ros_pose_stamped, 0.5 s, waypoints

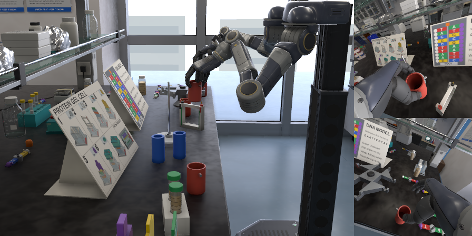R 421 -632 189, 12 31 -94, 99 -8 10, 72, tips 15 3 124, 23 90 125, 6 90 125, -10 40 66, -22 39 60. L 462 106 224, 26 -25 -93, -86 -50 -11, 47, tips 15 -15 125, 24 -78 125, 6 -76 125, -10 -43 56, -22 -42 51. Base. Camera 463 1711 545, 5 -96 -28, -100 -5 0
right_pose: {position: {x: 0.4207, y: -0.6325, z: 0.1887}, orientation: {x: -0.720, y: -0.674, z: -0.152, w: 0.070}}
right_gripper: {position: 0.0721}
right_thumb: {thumb_x: 0.0151, thumb_y: 0.0032, thumb_z: 0.1244}
right_index: {index_x: 0.0233, index_y: 0.0902, index_z: 0.1254}
right_middle: {middle_x: 0.0058, middle_y: 0.0904, middle_z: 0.1253}
right_ring: {ring_x: -0.0099, ring_y: 0.0400, ring_z: 0.0660}
right_little: {little_x: -0.0216, little_y: 0.0392, little_z: 0.0597}
left_pose: {position: {x: 0.4624, y: 0.1062, z: 0.2241}, orientation: {x: 0.847, y: -0.499, z: 0.178, w: 0.042}}
left_gripper: {position: 0.0473}
left_thumb: {thumb_x: 0.0152, thumb_y: -0.0149, thumb_z: 0.1246}
left_index: {index_x: 0.0236, index_y: -0.0780, index_z: 0.1255}
left_middle: {middle_x: 0.0061, middle_y: -0.0764, middle_z: 0.1252}
left_ring: {ring_x: -0.0100, ring_y: -0.0432, ring_z: 0.0558}
left_little: {little_x: -0.0219, little_y: -0.0421, little_z: 0.0506}
base: {forward: 0.0000, left: 0.0000, turn_left: 0.000}

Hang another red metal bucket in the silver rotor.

right_pose: {position: {x: 0.4206, y: -0.6315, z: 0.1594}, orientation: {x: -0.720, y: -0.674, z: -0.152, w: 0.064}}
right_gripper: {position: 0.0724}
right_thumb: {thumb_x: 0.0152, thumb_y: 0.0031, thumb_z: 0.1244}
right_index: {index_x: 0.0231, index_y: 0.0906, index_z: 0.1254}
right_middle: {middle_x: 0.0058, middle_y: 0.0906, middle_z: 0.1253}
right_ring: {ring_x: -0.0103, ring_y: 0.0401, ring_z: 0.0663}
right_little: {little_x: -0.0214, little_y: 0.0393, little_z: 0.0596}
left_pose: {position: {x: 0.4490, y: -0.0857, z: 0.2389}, orientation: {x: 0.774, y: -0.607, z: 0.169, w: 0.064}}
left_gripper: {position: 0.0327}
left_thumb: {thumb_x: 0.0194, thumb_y: -0.0600, thumb_z: 0.1083}
left_index: {index_x: 0.0217, index_y: -0.0527, index_z: 0.1195}
left_middle: {middle_x: 0.0052, middle_y: -0.0531, middle_z: 0.1172}
left_ring: {ring_x: -0.0103, ring_y: -0.0426, ring_z: 0.0561}
left_little: {little_x: -0.0216, little_y: -0.0421, little_z: 0.0505}
base: {forward: 0.0000, left: -0.0002, turn_left: 0.000}
